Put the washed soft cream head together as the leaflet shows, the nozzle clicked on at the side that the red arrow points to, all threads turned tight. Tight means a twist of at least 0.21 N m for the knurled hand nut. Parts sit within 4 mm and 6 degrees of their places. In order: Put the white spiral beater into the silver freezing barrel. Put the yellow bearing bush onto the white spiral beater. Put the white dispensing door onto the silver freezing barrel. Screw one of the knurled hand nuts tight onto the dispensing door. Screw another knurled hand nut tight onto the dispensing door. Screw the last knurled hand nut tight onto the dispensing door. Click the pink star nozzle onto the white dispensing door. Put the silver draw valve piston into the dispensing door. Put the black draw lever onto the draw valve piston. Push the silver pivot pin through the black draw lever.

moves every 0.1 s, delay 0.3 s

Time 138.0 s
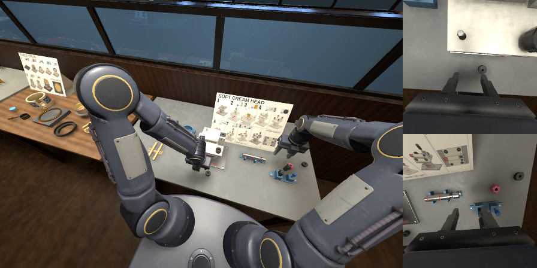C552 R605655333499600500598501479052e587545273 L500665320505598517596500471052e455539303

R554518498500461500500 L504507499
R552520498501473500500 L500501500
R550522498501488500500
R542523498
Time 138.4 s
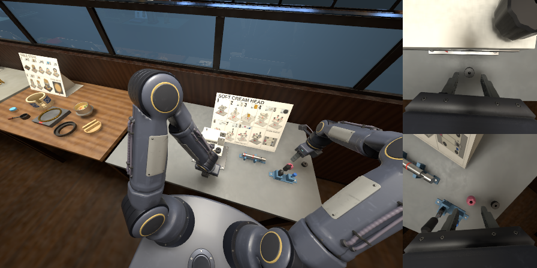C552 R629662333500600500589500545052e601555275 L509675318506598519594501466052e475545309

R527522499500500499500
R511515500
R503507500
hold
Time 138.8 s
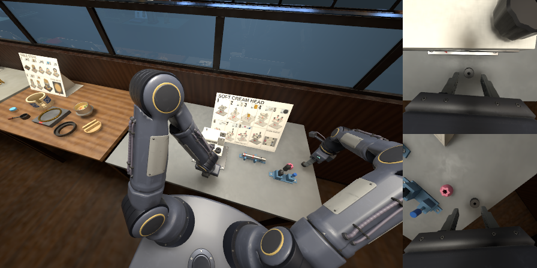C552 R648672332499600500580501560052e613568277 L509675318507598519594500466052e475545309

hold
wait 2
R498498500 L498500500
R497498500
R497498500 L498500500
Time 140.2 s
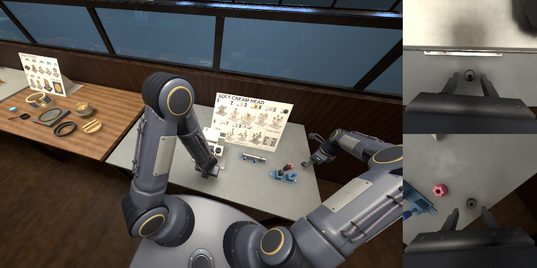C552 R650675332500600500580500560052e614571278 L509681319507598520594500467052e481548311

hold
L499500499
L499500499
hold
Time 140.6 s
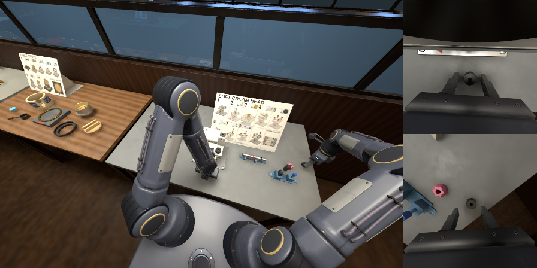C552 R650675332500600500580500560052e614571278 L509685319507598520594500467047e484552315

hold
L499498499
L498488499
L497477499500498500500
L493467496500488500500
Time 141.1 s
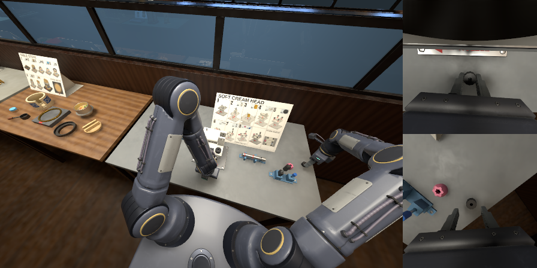C552 R650675332500600500580500560052e614571278 L509685319507598520594500467027e484552315

L489462493500476500500
L485455494500465500500
L483449496500457500500
L483445500500453500500
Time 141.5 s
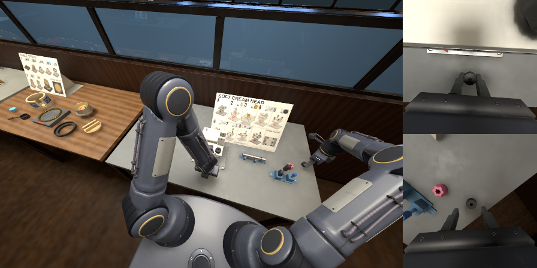C552 R650675332500600500580500560052e614571278 L508676319506598520596500474027e479545308

L485446505499453500500
L488447514499453500500
L490449522500452500500
L494455530500453501500
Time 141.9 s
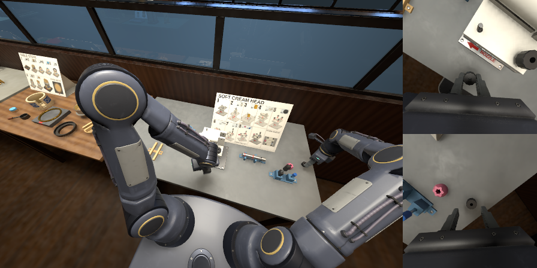C552 R650675332500600500580500560052e614571279 L502656317494598521595499531027e459536295

L498460537500453501500
L501467545500452501500
L504476550501452501500
L507486553501452501500
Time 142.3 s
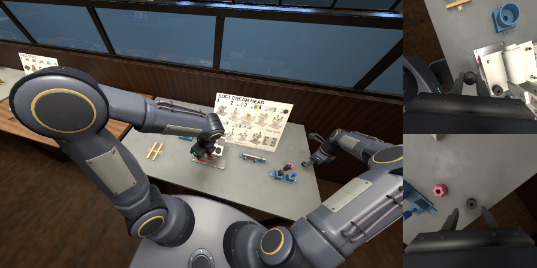C552 R650675333500600500580500560052e614571279 L498635325483598512555500583027e450534288

L510496552501453501500
L512506552501453500500
L512516547501455500500
L510526537500459500500
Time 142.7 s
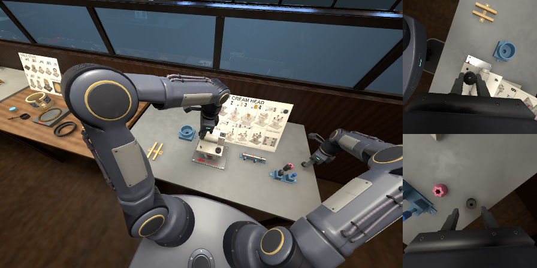C552 R650675332500600500580500560052e614571278 L500624345479598498490500599027e460536296

L507532525501465500500e533522520
L503532512501477500500e531515508
L501526504501488500500e523510502
L499515500501495500500e512506501
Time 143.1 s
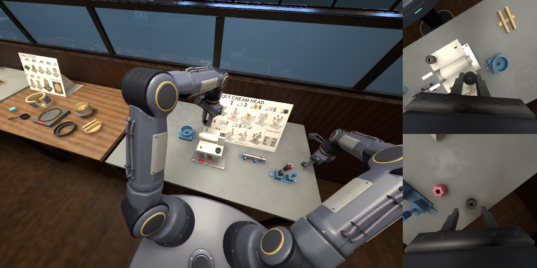C552 R650675332500600500580500560052e614571278 L505630364485598485431501572027e474546311

hold
L498500499
hold
hold
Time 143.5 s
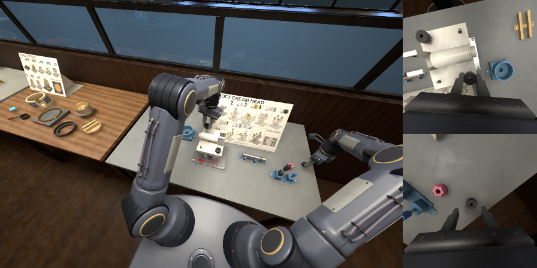C552 R650675332500600500580500560052e614571278 L507641368489598483416500554027e483550313

hold
L499505500
L499511501e508506504
L499514500e511507503
L500512500e510506502
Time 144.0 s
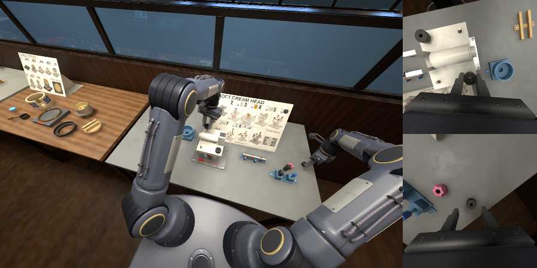C552 R650675332500600500580500560052e614571278 L506641368489598483416500554027e483550313

L499507499e505504502
Le502502502
hold
hold
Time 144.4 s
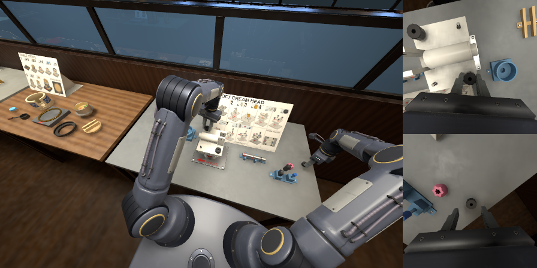C552 R650675332500600500580500560052e614571278 L507646369488598482416500554027e486552314

L498501499500525500500e508501495
L498500499500549500500
L498500499500559500500
L498500499500561500500
L498500500499562500500
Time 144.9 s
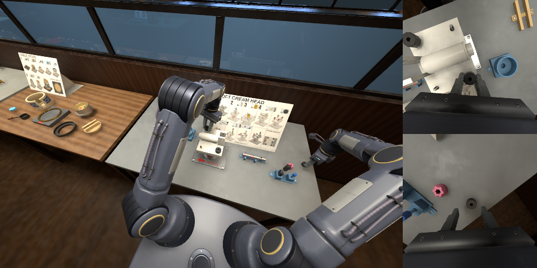C552 R650675332500600500580500560052e614571278 L507646369485598486431500572027e488552313

L498500500499560500500
L498500500499561500500
L499500500499560500500
L499500500499560500500
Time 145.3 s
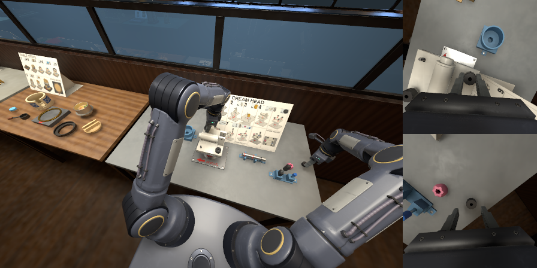C552 R649674332500600500580500560052e614571278 L507646369479598503511500599027e485549310

L499500500499559500500
L499500500499561500500
L499500500500560500500
L500500500500560500500
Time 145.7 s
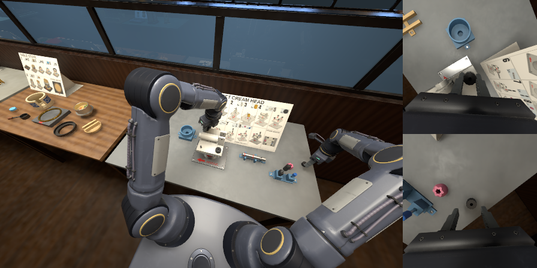C552 R650674333500600500580500560052e614571278 L507646369488598518584500554027e475544308

L500500500500559500500
L500500499500560500500
L500500499500560500500
L500500499500561500500
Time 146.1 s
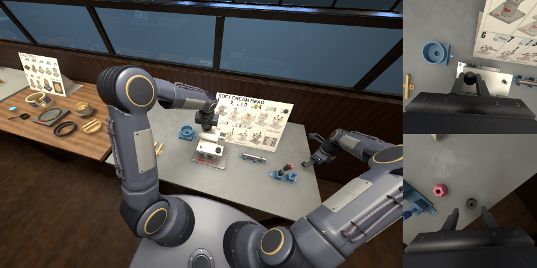C552 R650674332500600500580500560052e614571278 L507646369506598520595500470027e461543310

L500500499500560500500
L500500499500560500500
L500500499500560500500
L500500498500561500500
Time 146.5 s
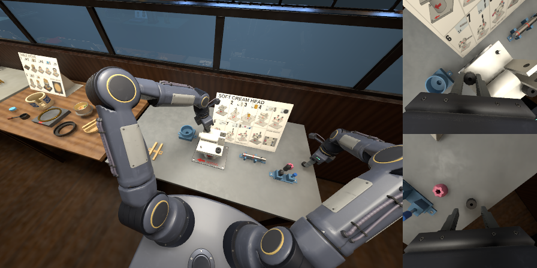C552 R650674332500600500580500560052e614571278 L507646369519598508538500408027e448548316

L500500498500561500500e497526524
L499500498500561500500
L499500498500560500500
L499500498500560499500
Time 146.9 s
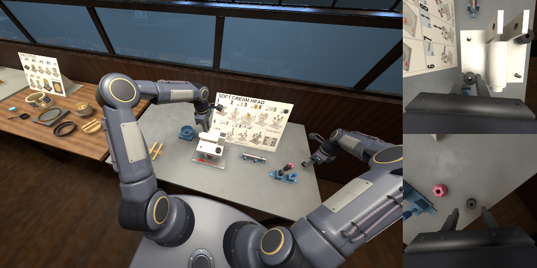C552 R650674332500600500580500560052e614571278 L507646368518598490453500412027e443557324

L499500499500560499500
L499500499500561500500e512519514
L499500499500560500500
L498500499500561500500
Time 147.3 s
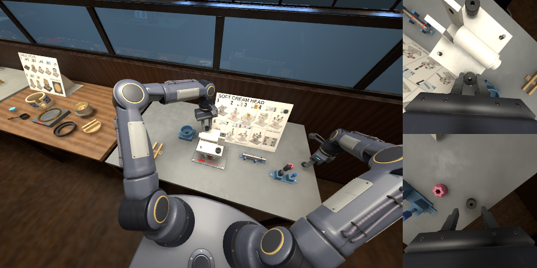C552 R650675332500600500580500560052e614571278 L507646368504598480402500480027e444566332

L498500499500556500510e507508506
L499500499499536500508
L499500499499514500500
hold
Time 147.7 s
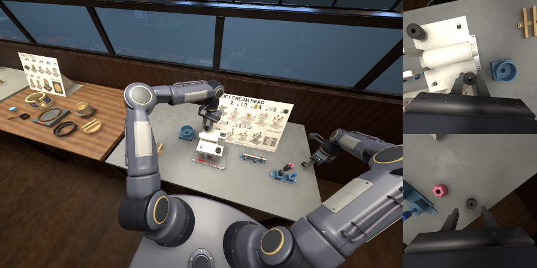C552 R650674332500600500580500560052e614571278 L507646368487598484422500562027e449572336

hold
hold
L499499499501495499500
L499499499504475497500
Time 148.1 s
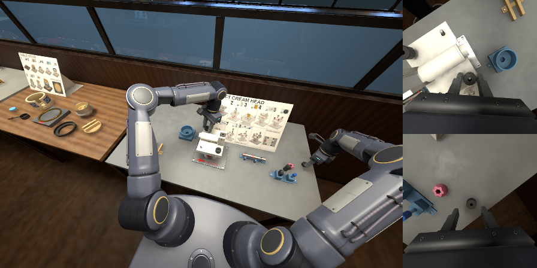C552 R650675332500600500580500560052e614571278 L507646368483598487437500578035e450573338

L499499499506453495500
L499499500508443496500
L500499500509441497500
L500499499510440499500e495481486
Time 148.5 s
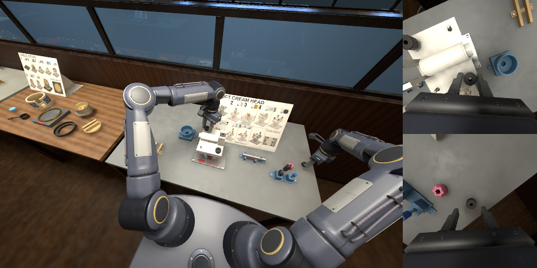C552 R650675332500600500580500560052e614571278 L507646368489599487420499561035e448572337

L500499499509440501500
L499499500506439501500
L499499500502440501500
L499500499500440500500
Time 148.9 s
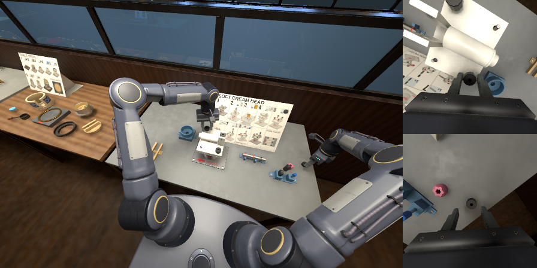C552 R650675332500600500580500560052e614571278 L507646369500600497402499478035e444564331

L499499499500440500500
L499499499500440500500
L499499500500440500500
L499499500500440500500
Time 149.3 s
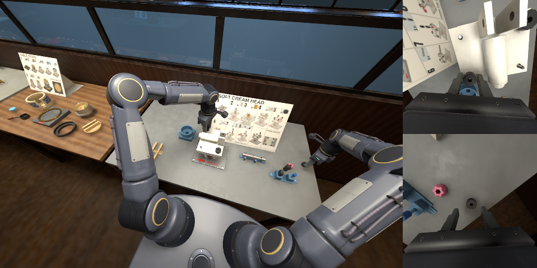C552 R650675332500600500580500560052e614571278 L507647369500600500455500411035e448558326

L499499499500441500500e510495495
L499499499500440500500
L499500499500439500500
L500499499500439500500
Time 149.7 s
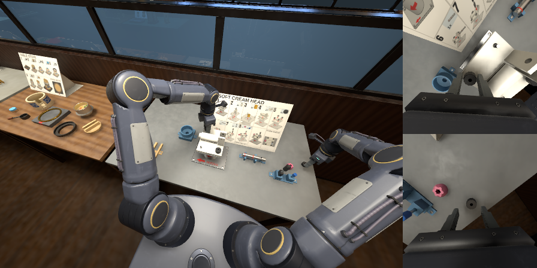C552 R650675332500600500580500560052e614571278 L507646369500600500539500408035e453554323

L499499499500441500500
L499499499500440500500
L499500499500439500500
L499500499500440500500
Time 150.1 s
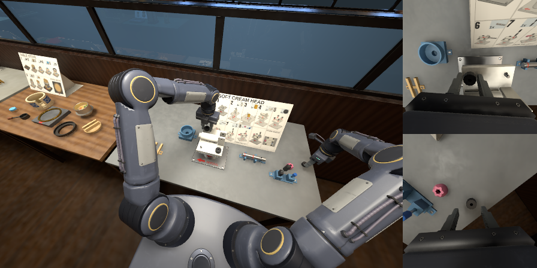C552 R650675332500600500580500560052e614571278 L507646369500600500596500472035e457551320

L499499499500440500500
L499499499500439500500e512497495
L499499499500441500500
L499500500500441500500
